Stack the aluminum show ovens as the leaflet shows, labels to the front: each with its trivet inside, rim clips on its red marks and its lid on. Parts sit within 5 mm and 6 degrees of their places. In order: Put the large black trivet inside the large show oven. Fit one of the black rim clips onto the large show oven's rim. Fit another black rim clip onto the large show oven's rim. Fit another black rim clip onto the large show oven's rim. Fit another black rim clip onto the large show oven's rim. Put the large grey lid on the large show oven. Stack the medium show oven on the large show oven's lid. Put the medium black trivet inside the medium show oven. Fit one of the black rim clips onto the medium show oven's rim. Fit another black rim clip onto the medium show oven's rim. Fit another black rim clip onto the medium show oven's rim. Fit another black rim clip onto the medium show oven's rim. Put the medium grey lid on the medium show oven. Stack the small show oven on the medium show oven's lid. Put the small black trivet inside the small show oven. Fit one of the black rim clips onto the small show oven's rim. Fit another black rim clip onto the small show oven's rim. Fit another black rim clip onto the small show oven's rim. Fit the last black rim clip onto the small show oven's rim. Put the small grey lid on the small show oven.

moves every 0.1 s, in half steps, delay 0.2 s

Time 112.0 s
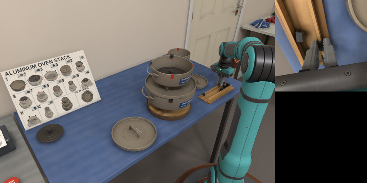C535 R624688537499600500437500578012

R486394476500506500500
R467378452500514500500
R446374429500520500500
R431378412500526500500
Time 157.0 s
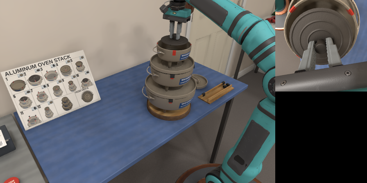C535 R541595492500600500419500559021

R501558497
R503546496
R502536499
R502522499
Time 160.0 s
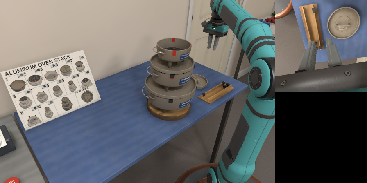C535 R599624525499600500432499573021

R589634545501510497500
R587636544502510499500
R583638541502510499500
R581638540502510499500
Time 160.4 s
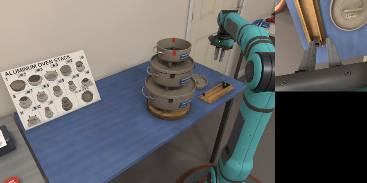C535 R614646533499600499436500577021

R572634536501510497500
R564624530501510497500
R547600521
R529574512502504499500
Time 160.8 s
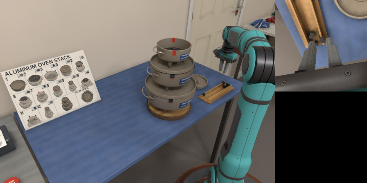C535 R627669540499600500441500581021

R512542505
R504518500
hold
hold
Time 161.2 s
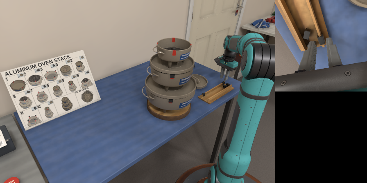C535 R632681543500600500443500582021

R501498497
hold
R500506496
R500518496
R501528493
R500530496
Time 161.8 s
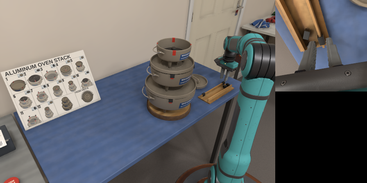C535 R632682543500600500443500582021

R500524496
R501516497
R501510497
hold
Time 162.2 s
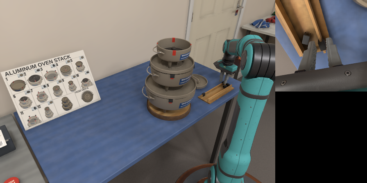C535 R632687542500600500443500582021

hold
hold
R501498497500500500479
hold
hold
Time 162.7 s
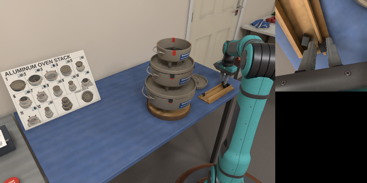C535 R632688542500600500443500582021

hold
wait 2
R501480497
R501458497
R495420494
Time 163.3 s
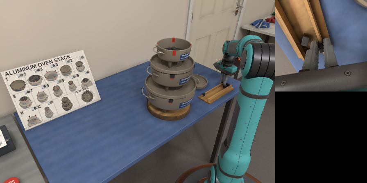C535 R632688542500600500443500582012

R484390490500496500500
R462370481500488500500
R439362472500482500500
R421362463500478500500
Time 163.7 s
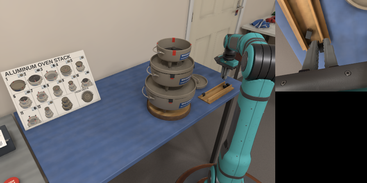C535 R630675542500600500442500582012

R414362458500476500500
R411364457500476500500
R409366456501476502500
R406370455499476503500
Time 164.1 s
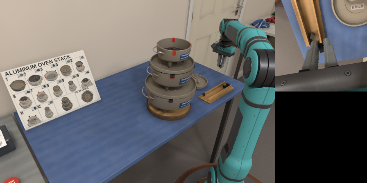C535 R618652536501600500432500574012

R402372455499474503500
R398376453498474501500
R394378450498474501500
R389384448498474501500
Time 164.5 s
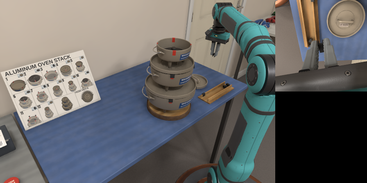C535 R602631529501600501423500563012

R386388447499472503500
R381394446499472503500
R377402443499472503500
R372412441501472502500
